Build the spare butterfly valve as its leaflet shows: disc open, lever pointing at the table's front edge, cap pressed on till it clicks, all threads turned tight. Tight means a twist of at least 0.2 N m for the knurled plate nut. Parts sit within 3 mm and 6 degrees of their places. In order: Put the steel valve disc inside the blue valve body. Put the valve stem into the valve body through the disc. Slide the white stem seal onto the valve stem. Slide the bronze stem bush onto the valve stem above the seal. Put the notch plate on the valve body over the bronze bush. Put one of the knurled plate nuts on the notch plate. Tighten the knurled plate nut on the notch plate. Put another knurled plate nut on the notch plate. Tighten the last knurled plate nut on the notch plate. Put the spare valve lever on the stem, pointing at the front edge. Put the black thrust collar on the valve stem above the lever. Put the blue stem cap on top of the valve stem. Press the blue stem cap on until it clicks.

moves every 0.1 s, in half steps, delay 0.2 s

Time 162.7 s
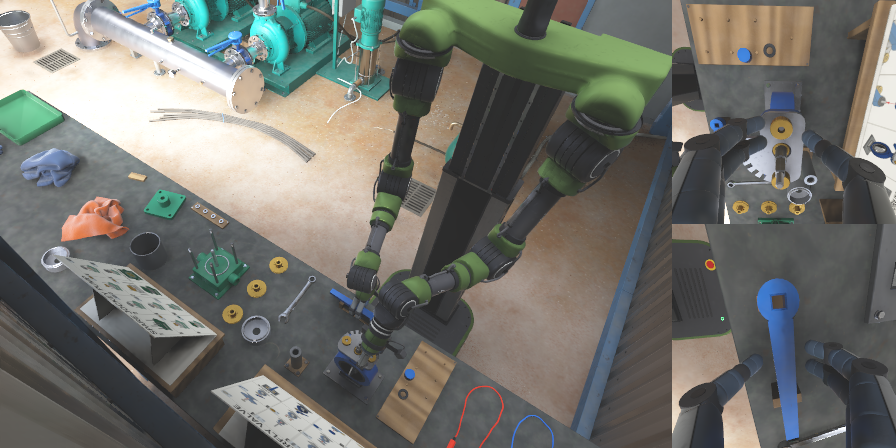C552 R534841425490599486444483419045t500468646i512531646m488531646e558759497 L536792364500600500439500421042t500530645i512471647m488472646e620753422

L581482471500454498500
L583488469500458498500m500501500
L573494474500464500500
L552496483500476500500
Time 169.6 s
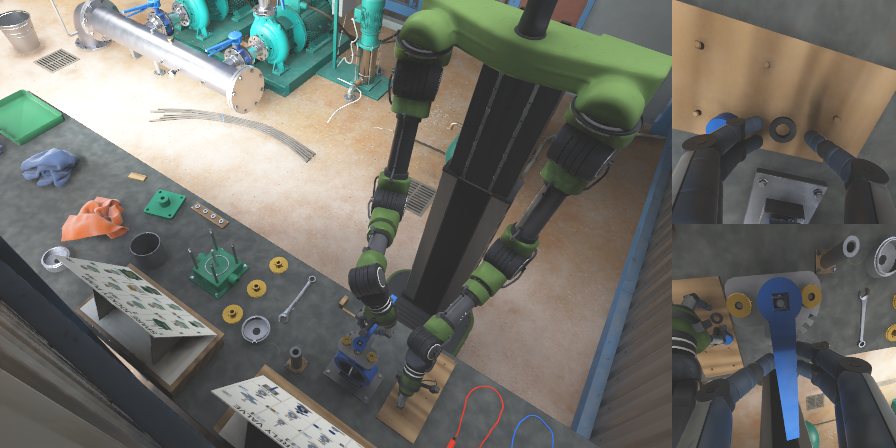C552 R536789383490599511420485558016t500484644i512518646m488517646e551751468 L565845355500600500458500409044t500531645i512470647m488470647e633757425

R500514502t500526487i500477490m500475489
R500514502
hold
hold
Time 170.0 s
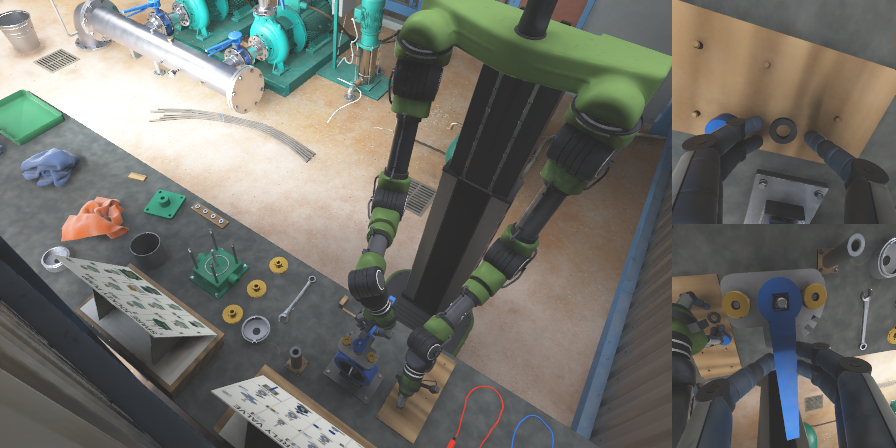C552 R536792383490599511419485557016t500484644i512518646m488517646e551751469 L565845355500600500458500409044t500531645i512470647m488470647e633757425

hold
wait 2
Rt500514495i500488496m500487496 L500500502t500496501i500506500m500505500
Rt500500499i500499500m500499500 L500502502
Rt500499500i500501500m500501500 Lt500495500i500506500m500505500
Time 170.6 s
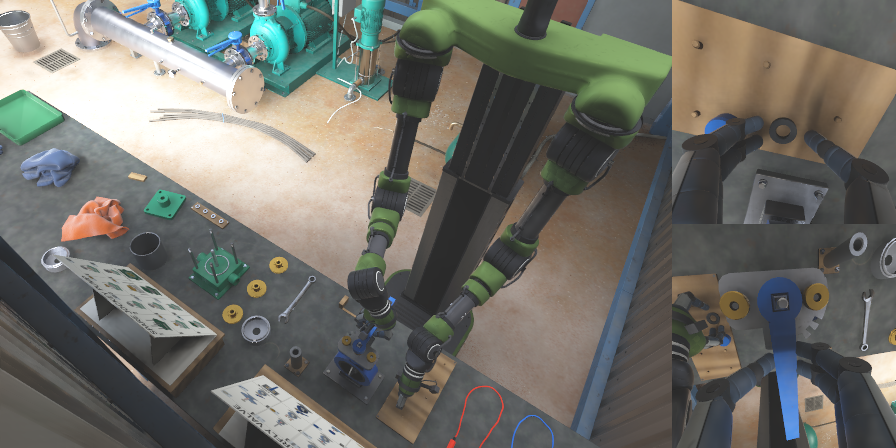C552 R536793383490599511419485557016t500484644i512518646m488517646e551752469 L565845355500600500458500409044t500531645i512470647m488470647e633757425

Rt500498500i500503500m500503500 Lt500494500i500506500m500505500
Rt500498500i500504500m500504500 Lt500494500i500506500m500505500
R500494502t500492500i500508500m500508500 Lt500494500i500506500m500505500
R500480502t500483500i500516500m500515500 Lt500494500i500506500m500505500
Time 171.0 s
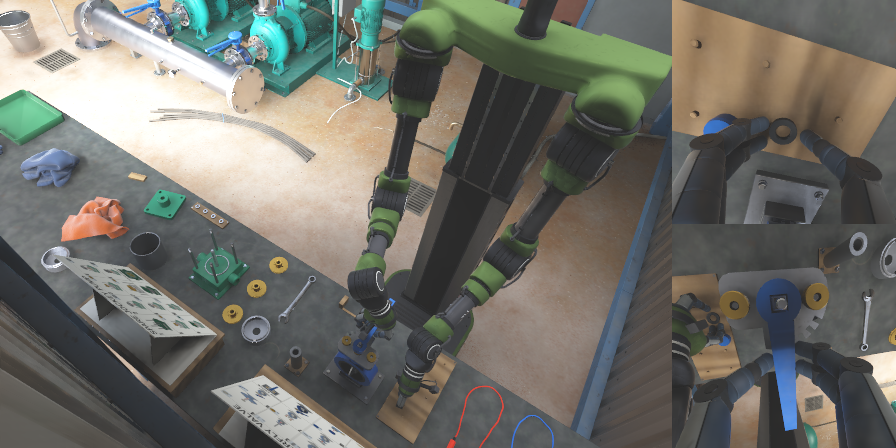C552 R536793383490599511419485557021t500481645i512520646m488519647e551752469 L565846355500600500458500409032t500525646i512476647m488475647e633757425

R501462504t500478500i500521500m500521499 Lt500494500i500506500m500505500
R496444517t500483500i500516500m500516499 Lt500500499i500501500m500505500
R488434536498498500500i500509500m500510500 Lt500497499i500503499m500501500
R477446570 Lt500494498i500506498m500503499
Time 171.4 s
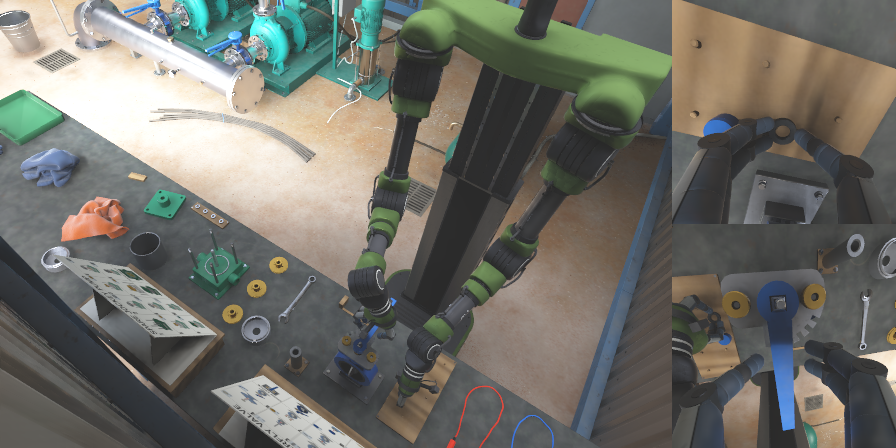C552 R536790383490599511419485557051t500466645i512534646m488533647e551751468 L565846355500600500458500409022t500520646i512481648m488481647e633757425

R466464597496496501500 Lt500491498i500506498
R463486606488492502500 Li500506498m500504499
R468498597478486505500 Lt500494498m500504498
R476506578471482506500 Lt500496499i500506499m500504499
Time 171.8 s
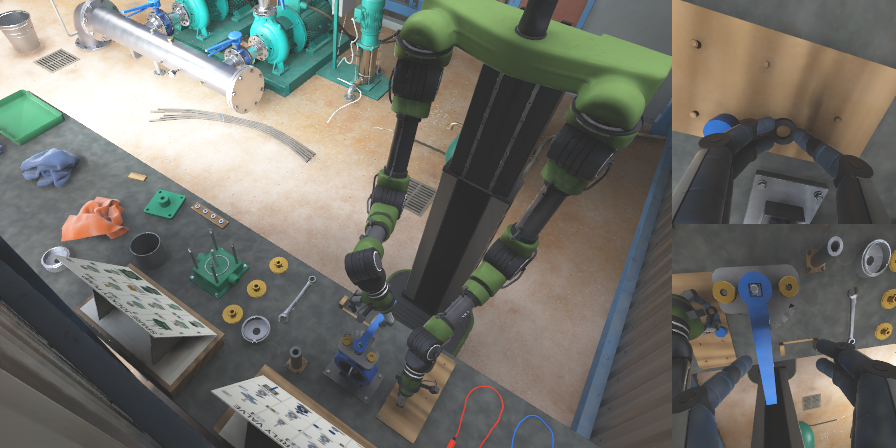C552 R533782392490599509418486556069t500456645i512543646m488543647e551753474 L565845355500600500458500409019t500518646i512482647m488482647e633757425

R481510559465478507500 Lt500496499i500505499
R486512544463476507500 Lt500495498i500506498m500504499
R488514536461476507500
R490516532461476507500 L502500502t500493497i500507497m500505498
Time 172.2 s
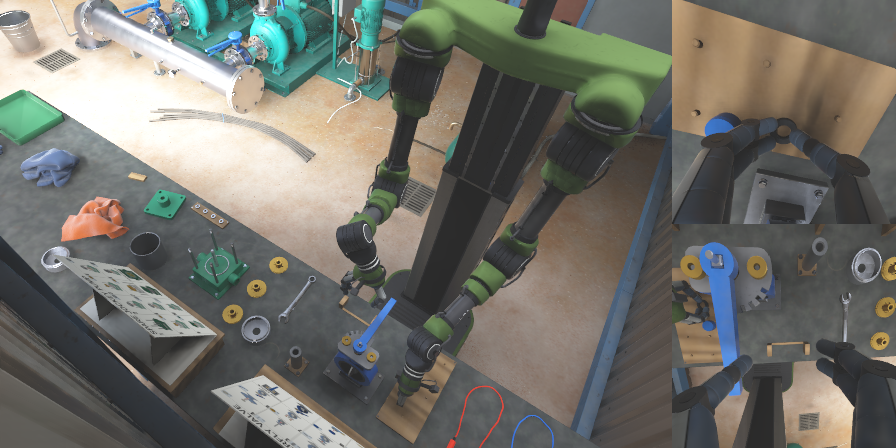C552 R528782405487599493414492550069t500456645i512543646m488543647e554758490 L565845355500600500458500409013t500515645i512485647m488484646e633757425

R492516531461476507500
R492516531461476509500 L502498502
R492516531461474509500 L502496502
R492516529461474507500 L502486502t500494498i500506498
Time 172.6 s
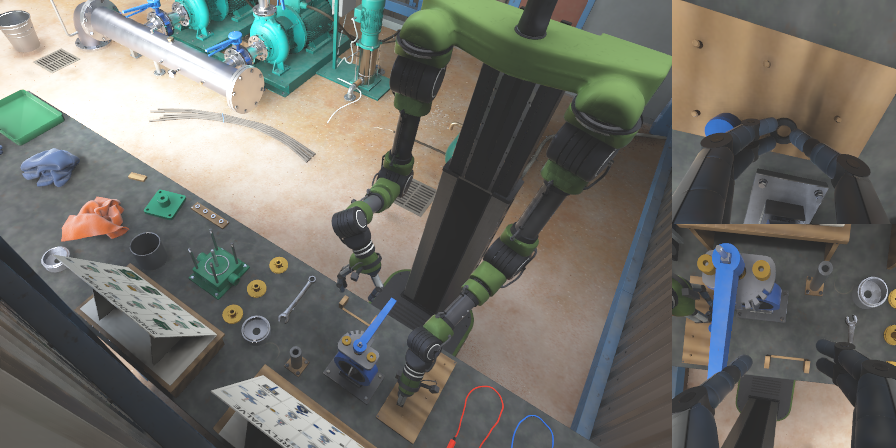C552 R526784410486594470408499539069t500456645i512543646m488543647e560760503 L565845355500600500458500409013t500515645i512485646m488485646e633757425

R492516529459474507500 L500470502t500496499i500505499m500503499
R492516529459476507500 L496444501500496500500
R492518529459476507500 L492418501500490500500
R491518527461476507500 L488390500500484500500
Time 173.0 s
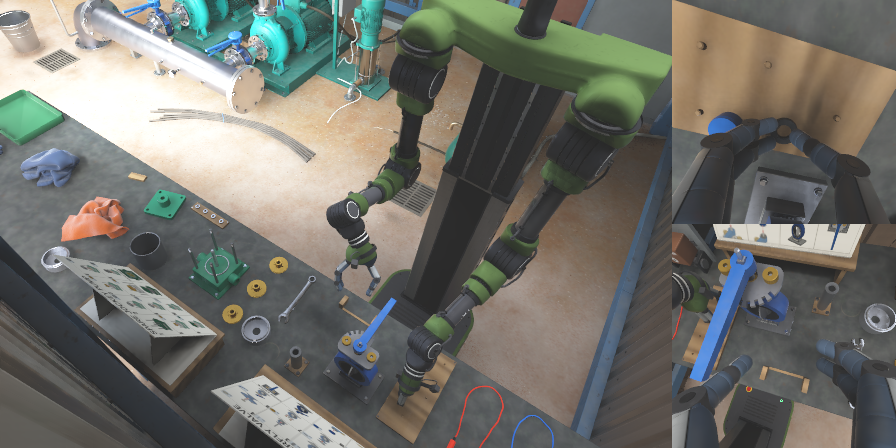C552 R525787414489585448403502525069t500456645i512543646m488543647e567759513 L566843355500600500458500409013t500515645i512485646m488485646e634758425

R491518527461476507500 L486370502500480500500
R491516527461476507500 L484358502500478500500t500494498i500505498
R491514525465480507500 L484354502502478500500m500504499
R494508517474486505500 L484352502502478500500t500493497i500506497m500505498
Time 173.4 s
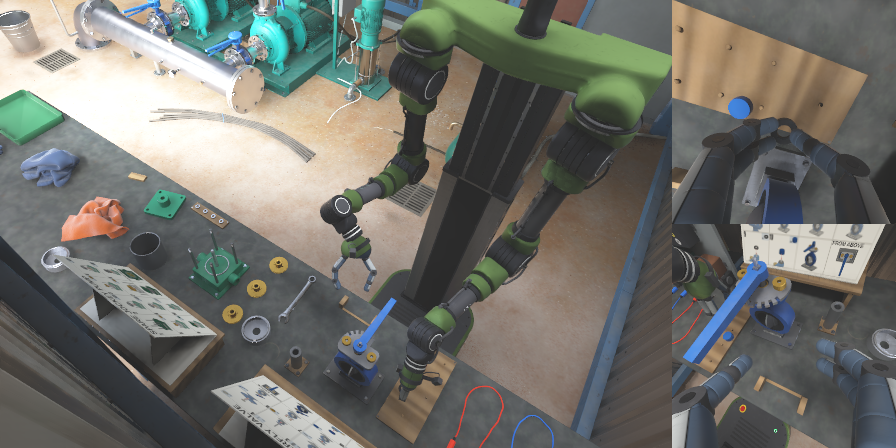C552 R524790418494570429401503510069t500456645i512543646m488543647e573759516 L564828355500600500465500407013t500515645i512485647m488485646e635758427

L484350502500478500500
L478350505500476500500
R502500502 L471354510500478500500
L450370521502480498500
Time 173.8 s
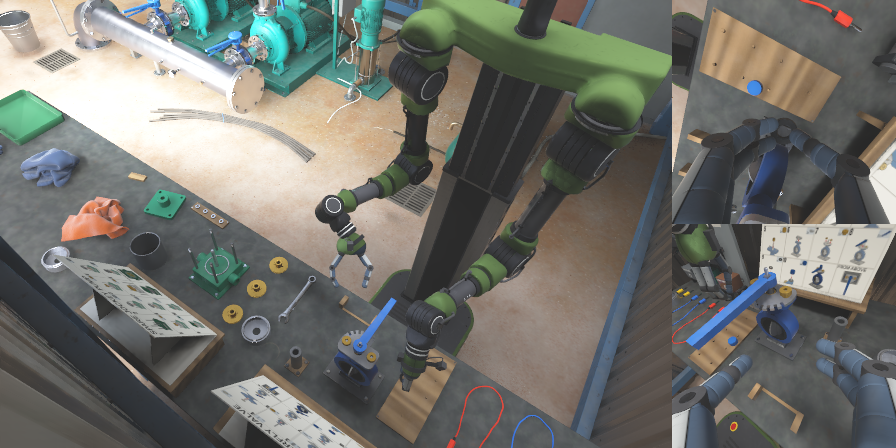C552 R522791421500558418400501501069t500456645i512543646m488543647e575758516 L561804355500600500476500403013t500515645i512485646m488484646e633757426

L428390534502482498500
L401422549
L385452561500492500500t500495499i500504499m500503499
L379476566
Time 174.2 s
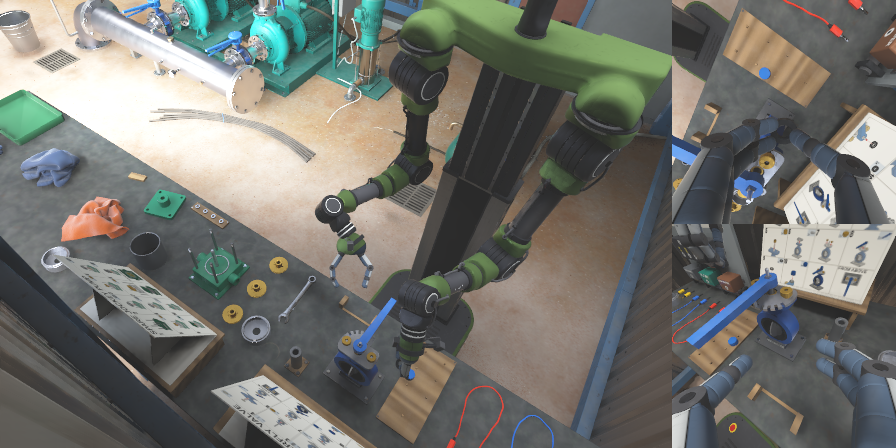C552 R522791421500557418400500501069t500456645i512543646m488543647e576758516 L554783358500600500488500401013t500515645i512485646m488484646e623755421

L385492565
L414510549
L444524533
L474524515
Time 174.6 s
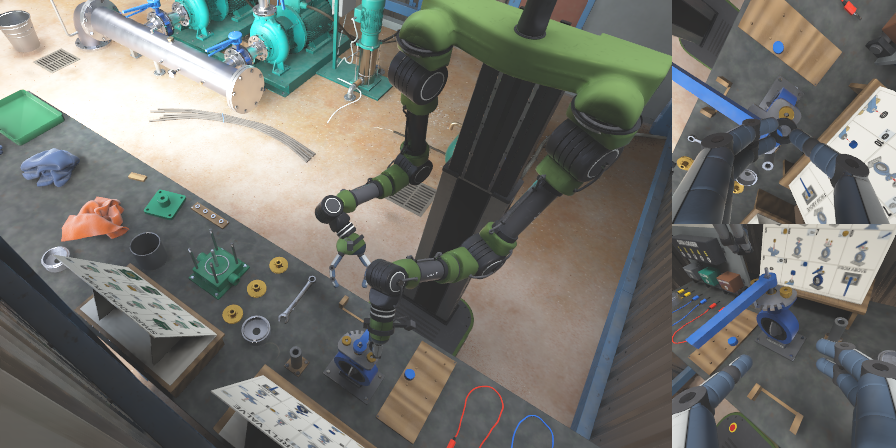C552 R522791421500557418400500501069t500456645i512543646m488543647e576758516 L537777366500600500491500400013t500515645i512485646m488484646e610749420

hold
L500506502
hold
hold
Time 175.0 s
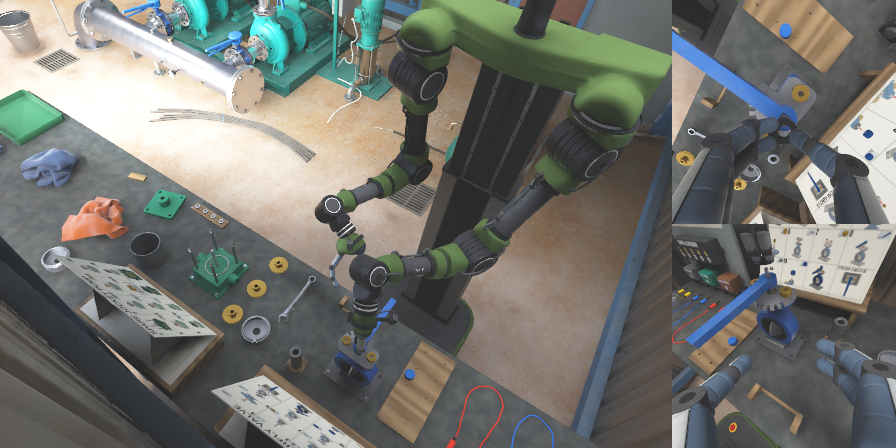C552 R522791421500557418400500501069t500456645i512543646m488543647e576758516 L527780371500600500492500400013t500515645i512485646m488484646e606747421

hold
hold
L504508501498500496500
L504518499497500494500
L504524499497500494500
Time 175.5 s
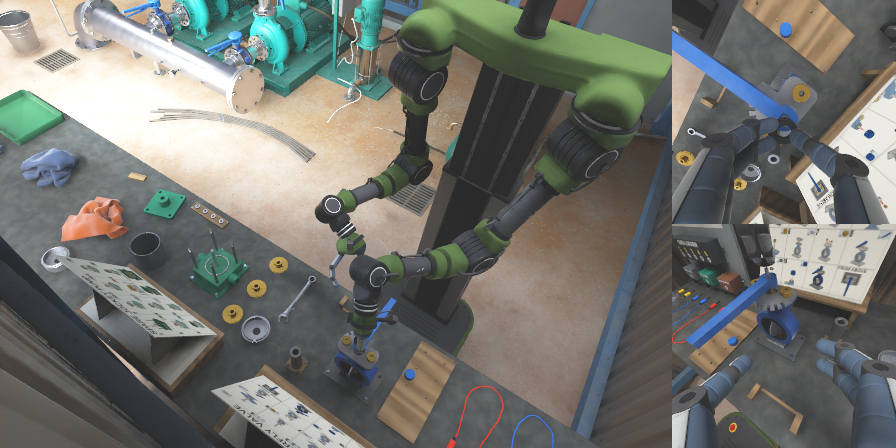C552 R522791421500557418400500501069t500456645i512543646m488543647e576758516 L527781371500600500492500400013t500515645i512485646m488484646e606747421

L502526500
L502526502
L502522502
L504516501
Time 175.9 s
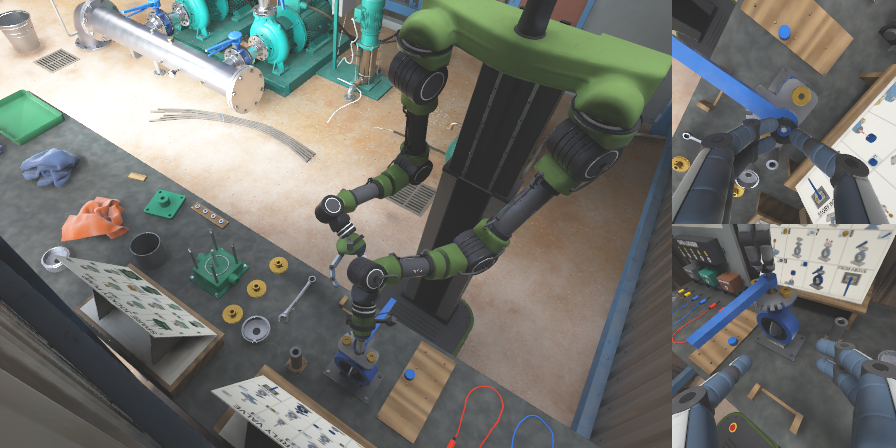C552 R522791421500557418400500501069t500456645i512543646m488543647e576758516 L528783371503600499492499400013t500515645i512485646m488484646e606747421

hold
hold
hold
Lt500494498i500506498m500504499
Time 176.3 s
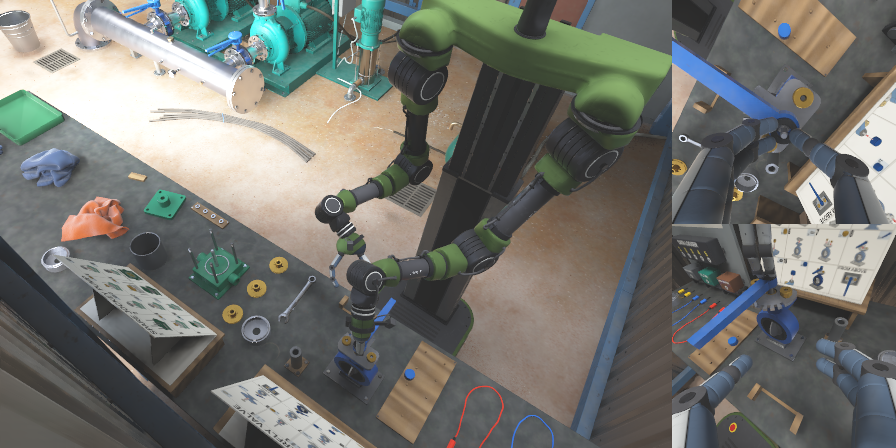C552 R522791421500557418400500501069t500456645i512543646m488543647e576758516 L528787371503600498491499400013t500515645i512485647m488484646e606748422

Lt500494497m500505498
Lt500493497i500507497
hold
hold
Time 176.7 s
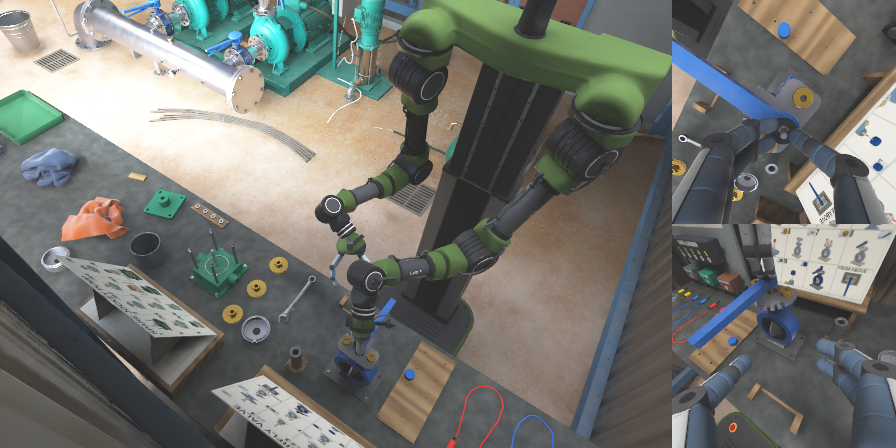C552 R522791421500557418400500501069t500456645i512543646m488543647e576758516 L528787371503600498491498400013t500514645i512485647m488484646e606748422

L502500502t500496498i500505498m500504499
L502498502t500505500i500496500m500496500
Lt500515501i500487500m500487501
L502494500t500518501i500483500m500484500
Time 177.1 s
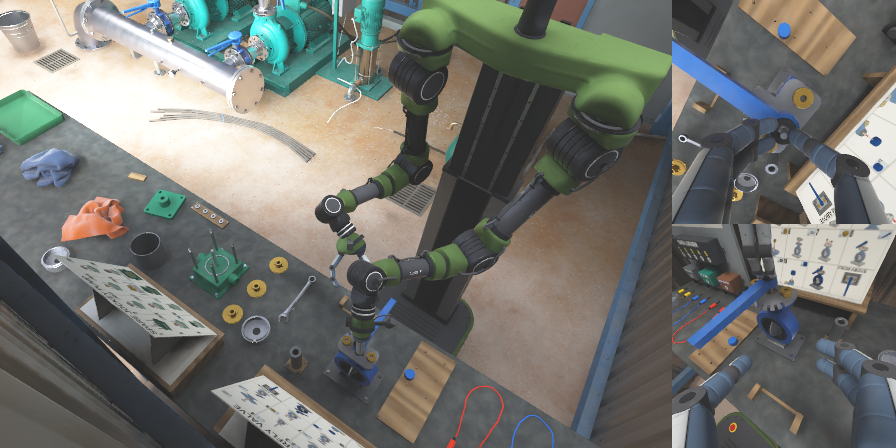C552 R522791421500557418400500501069t500456645i512543646m488543647e576758516 L528787371503600498492499400013t500515644i512485646m488484646e606748422

L502480500t500516501i500487500m500488500
L506462499t500507500
L530450496500494500500
L558448493500486502500
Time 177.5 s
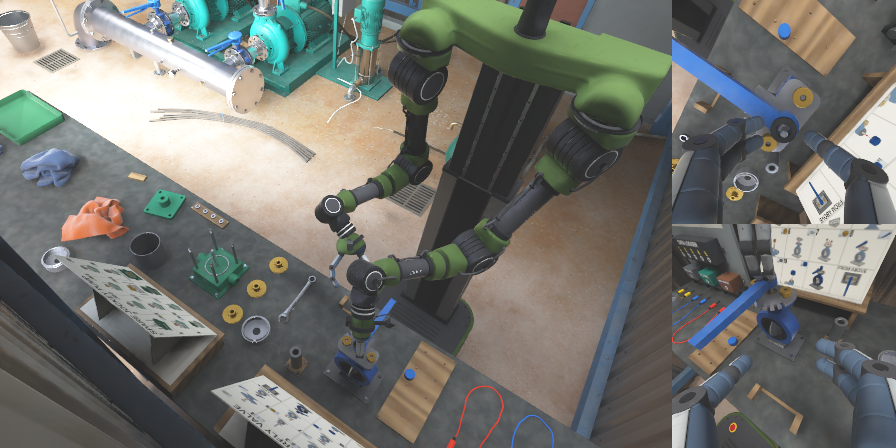C552 R522791421500557418400500501069t500456645i512543646m488543647e576758516 L528786371503600498492499400044t500531645i512471647m488471646e606748422

L593462488500476502500
L619480485500470502500
L635498481500466502500
L637514482502466502500
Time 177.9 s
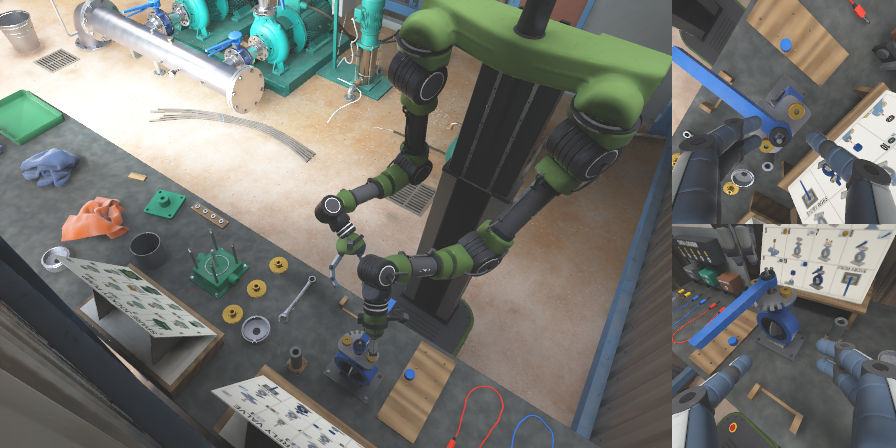C552 R522791421500557418400501501069t500456645i512543646m488543647e576758516 L537778370502600499500499400048t500533645i512468646m488468646e609749422

L629538487502468502500
L614564493502472502500
L589592501500480502500
L565612506500486500500
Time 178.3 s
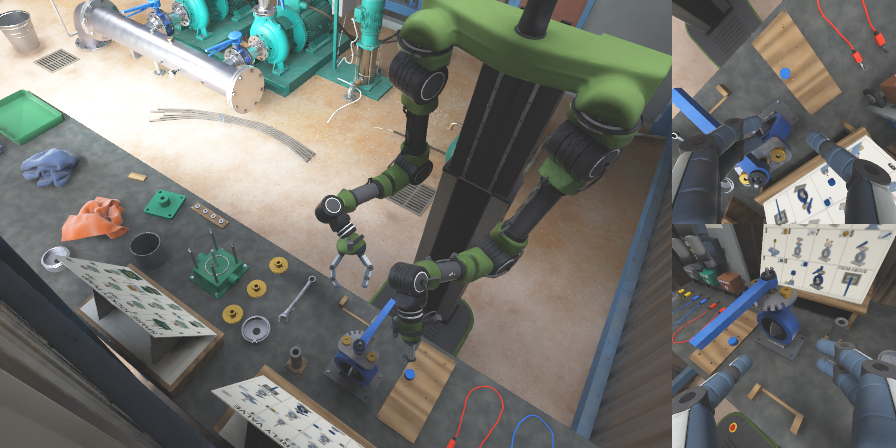C552 R522791421500557418400500501069t500456645i512543646m488543647e576758516 L558782367500600500518500402048t500533645i512468646m488468646e623755424

L544626510
L530634514
L522638515
L520636516
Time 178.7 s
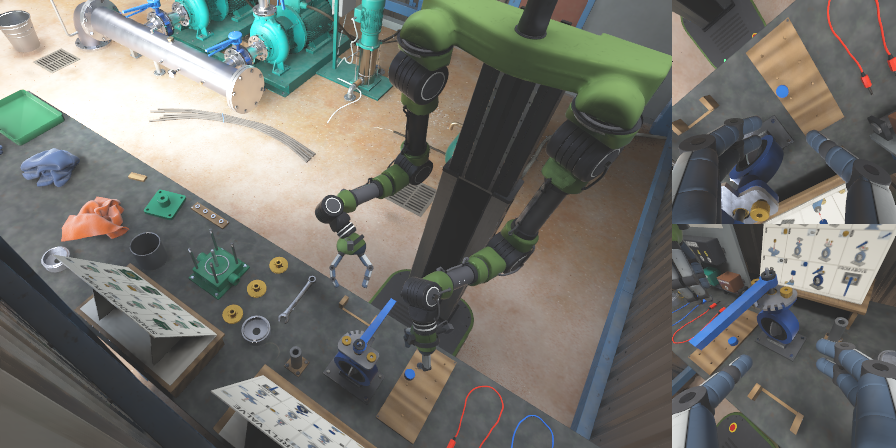C552 R522791421500557418400500501069t500456645i512543646m488543647e576758516 L568797368500600500526500403048t500533645i512468646m488468646e635758430

L516632514
L516622512
L511600511
L507574507
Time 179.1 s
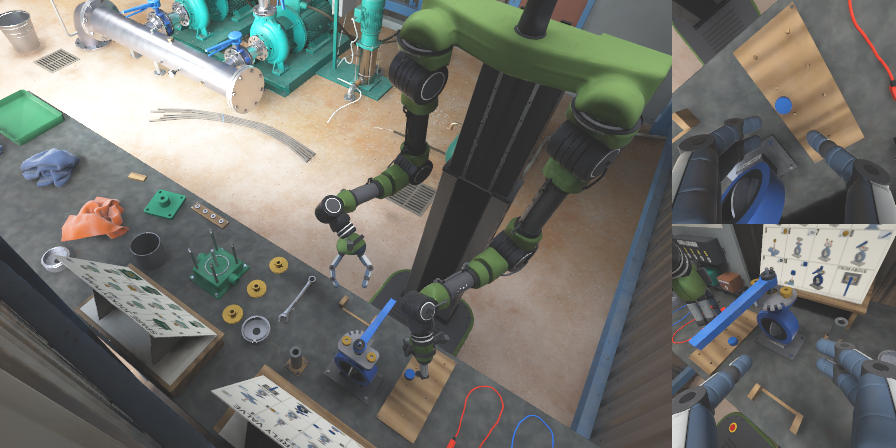C552 R522791421500557418400500501069t500456645i512543646m488543647e575758516 L571822370501600500526500403048t500533645i512468646m488468646e639759432

L502544504
hold
hold
hold
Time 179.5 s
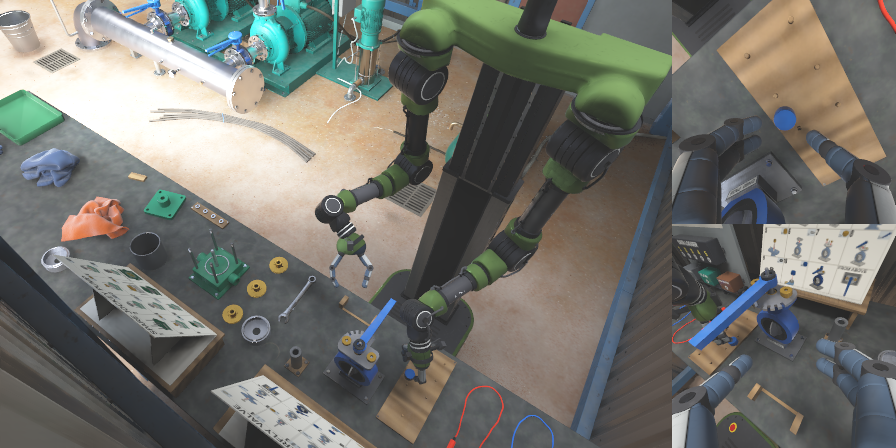C552 R522791421500557418400500501069t500456645i512543646m488543647e575758516 L572834371501600500526500403048t500533645i512468646m488468646e639759432

hold
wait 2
L502512500
L502526500500500502500
L504542498
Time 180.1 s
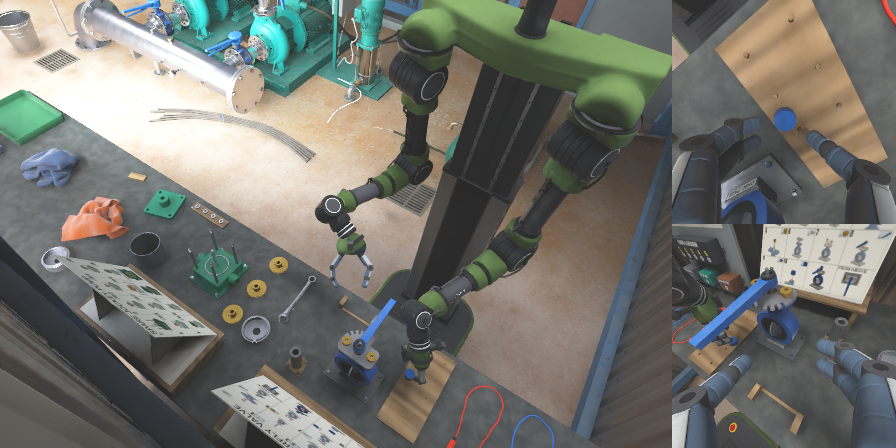C552 R522791421500557418400500501069t500456645i512543646m488543647e575758516 L572834371500600500526500403048t500533645i512468646m488468646e639759432

L504550498
L502548498
L502538500
L502524500
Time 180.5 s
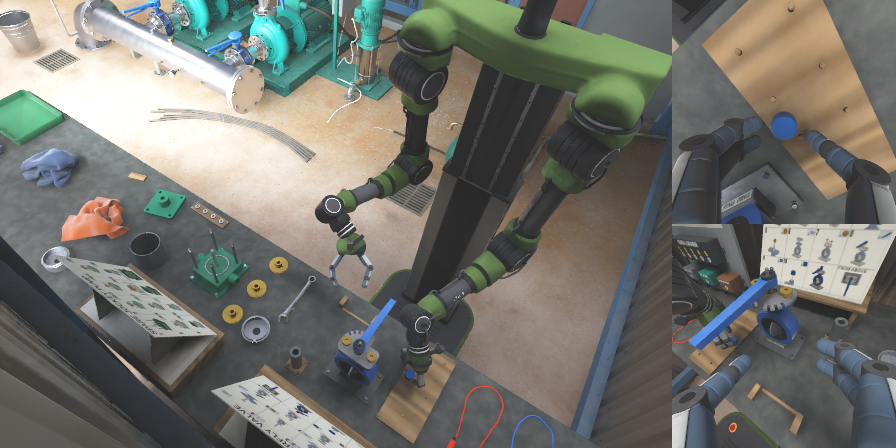C552 R522791421500557418400500501069t500456645i512543646m488543647e575758516 L572840370500600500526500403048t500533645i512468646m488468646e637759432

L502512502
hold
hold
hold
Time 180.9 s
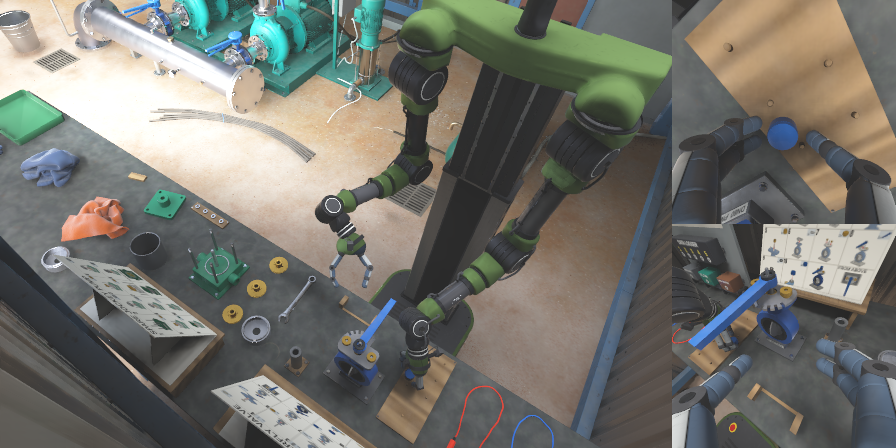C552 R522791421500557418400500501069t500456645i512543646m488543647e575758516 L572845370500600500526500403048t500533645i512468646m488468646e636759431

Lt500495500i500505500m500505500
L502502500
Lt500495500i500505500
Lt500495500i500505500m500504500
Lt500495500i500505500m500504500
L500498502t500495500i500505500m500504500
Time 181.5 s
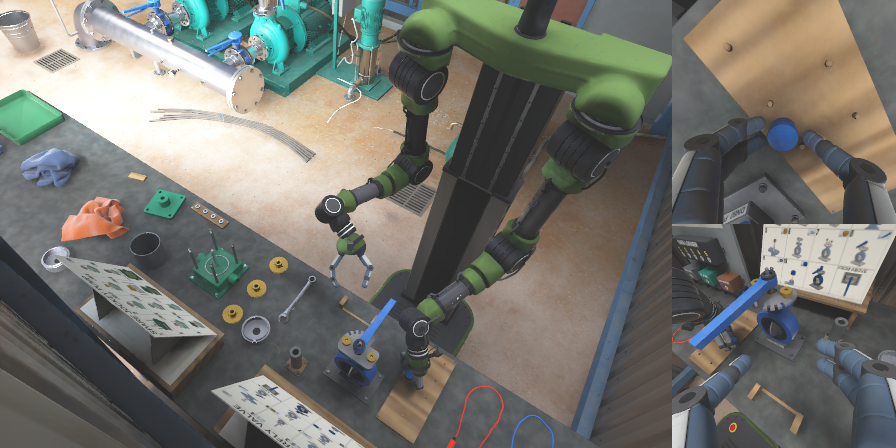C552 R522791421500557418400500501069t500456645i512543646m488543647e575758516 L572845370500600500526500403039t500529645i512473646m488473646e636758430

Lt500495500i500505500m500504500
Lt500495500i500505500m500504500
Lt500501500i500500501m500504500
Lt500496499i500503499m500502500
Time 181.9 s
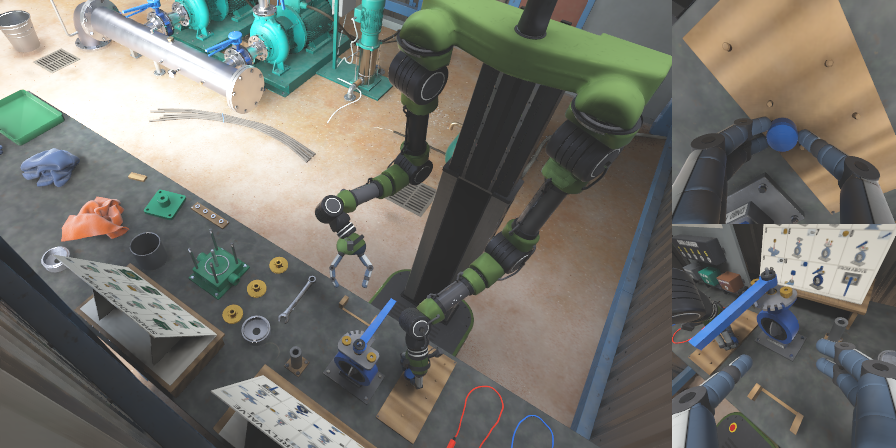C552 R522791421500557418400500501069t500456645i512543646m488543647e575758516 L572846370500600500526500403029t500523645i512478647m488477646e636758430

Lt500489496i500509497m500507498
Lt500482493i500513495m500511496
Lt500487495i500510497m500510497
L502498502t500487496i500510497m500511497
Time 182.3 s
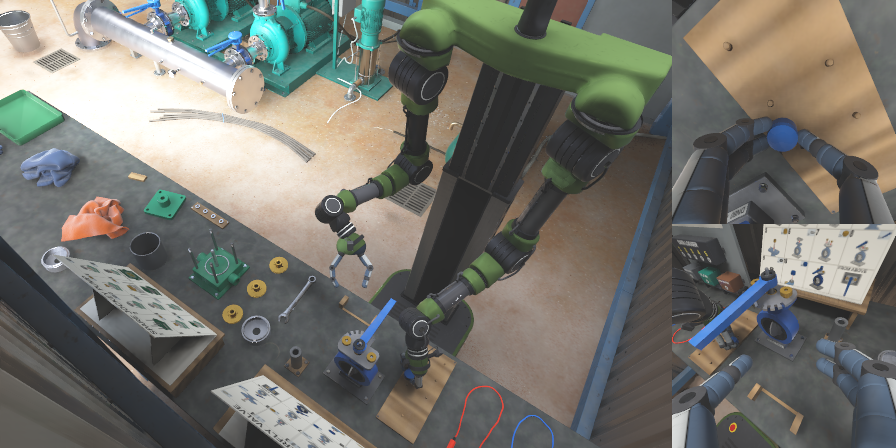C552 R522791421500557418400500501069t500456645i512543646m488543647e575758516 L572845370500600500526500403026t500522645i512479647m488478647e636758430

L502488502i500511497m500512496
L502476502500502500500t500487496
L500458498498504500500
L495438495498506500500t500486495
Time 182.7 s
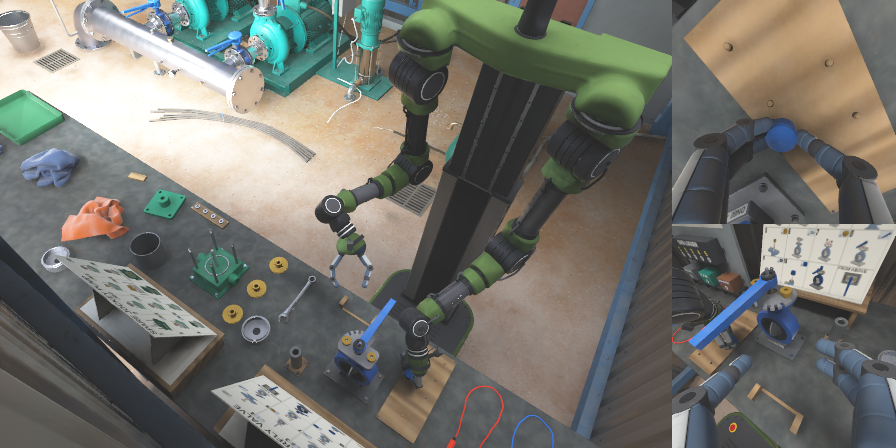C552 R522791421500557418400500501069t500456645i512543646m488543647e575758516 L572845370500600500526500403024t500520645i512480646m488478646e636759431

L489412491500512500500i500512496m500512496
L484390488500516500500t500485495m500513496
L482374486500520500500
L482366484500520500500t500484494i500513496m500514495
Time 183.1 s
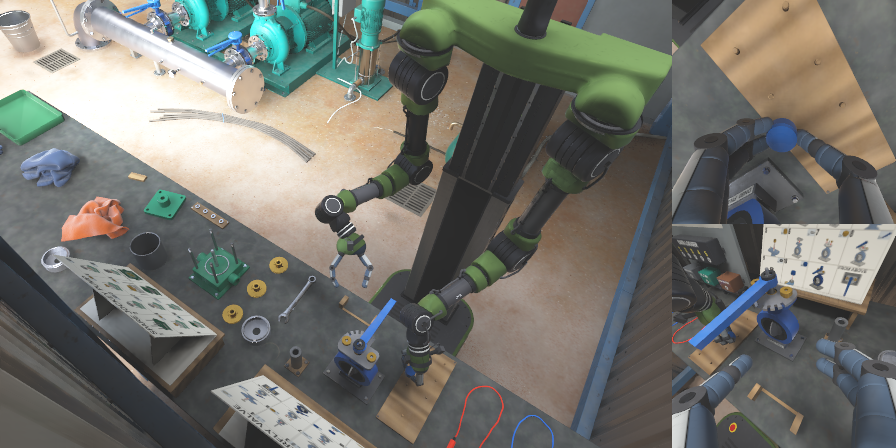C552 R522791421500557418400500501069t500456645i512543646m488543647e575758516 L571836369500600500523500403024t500520645i512480646m488479646e638759432

L480362484500520500500t500482493i500514495m500515495
L480362484500522500500
L480362484500522500500
L478362485500522500500
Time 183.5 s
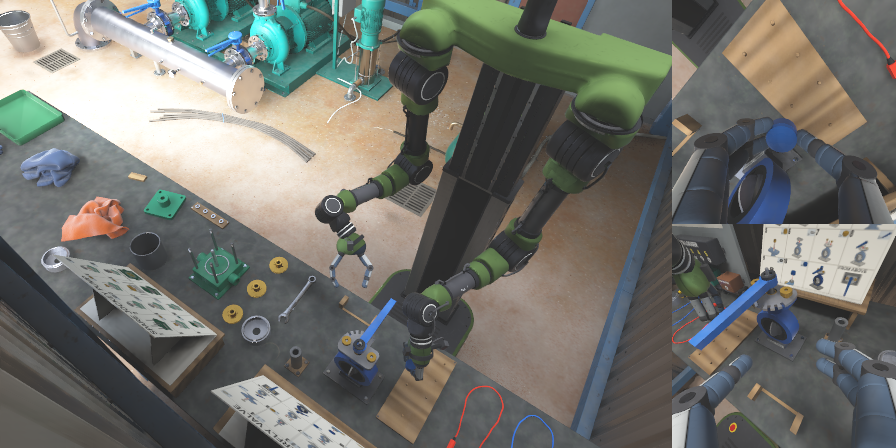C552 R522791421500557418400500501069t500456645i512543646m488543647e575758516 L568816367499600500512500401024t500520645i512480646m488479646e639759432

L466364488500520500500
L453374492500518498500
L426392504500516498500
L403416513500514498500
